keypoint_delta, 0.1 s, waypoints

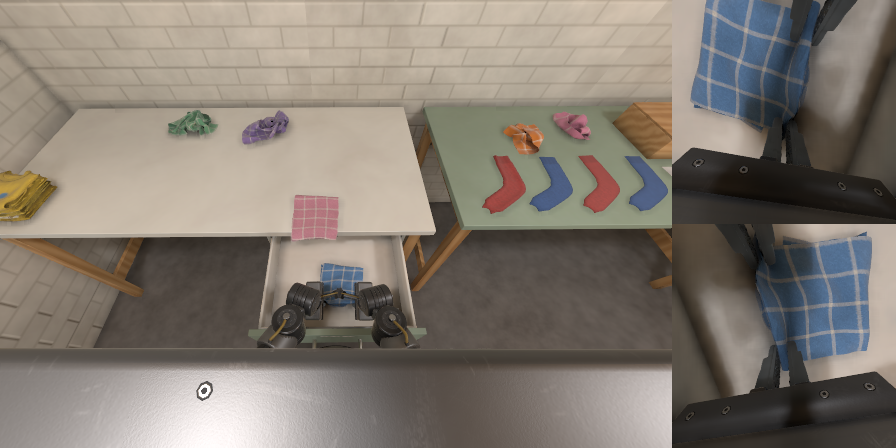R 68 868 241, -18 95 24, 0 -25 97, 12. L -48 867 241, 18 96 23, 0 24 -97, 7. Base. Head 0 57. Camera 1527, 0 84 54, 100 0 0

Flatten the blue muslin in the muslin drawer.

R500498502500498501500502491 L501499500498499506498501497 B500500500 E502500
